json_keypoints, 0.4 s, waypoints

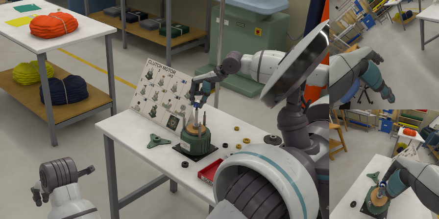R 795 -391 1013, -2 34 -94, 100 0 -2, 11, tips 22 35 154, 23 77 155, 9 55 80. L 635 436 1001, 0 0 -100, -100 0 0, 119, tips 21 13 152, 30 -130 154, 6 -130 154. Base. Camera -319 856 1924, 63 -60 -49, -69 -73 0
{"right": {"points": [796.5, -432.0, 1125.8, 779.1, -391.2, 1013.2, 810.4, -391.1, 1012.7], "thumb": [22.5, 34.6, 153.7], "index": [23.4, 77.3, 155.0], "middle": [9.2, 55.3, 80.4]}, "left": {"points": [635.1, 436.4, 1121.0, 565.5, 436.3, 1001.1, 704.5, 436.3, 1001.0], "thumb": [21.4, 13.5, 151.9], "index": [29.9, -129.6, 153.6], "middle": [5.8, -130.1, 154.5]}, "base": [0.0, 0.0, 0.000]}

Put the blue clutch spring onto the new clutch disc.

{"right": {"points": [795.8, -432.7, 1084.9, 784.1, -391.8, 972.2, 804.1, -391.8, 971.9], "thumb": [23.1, 41.3, 152.4], "index": [24.5, 71.2, 153.9], "middle": [9.2, 55.4, 80.8]}, "left": {"points": [634.9, 436.0, 1121.0, 565.3, 436.0, 1001.0, 704.3, 436.0, 1000.9]}, "base": [-0.1, -0.1, 0.000]}
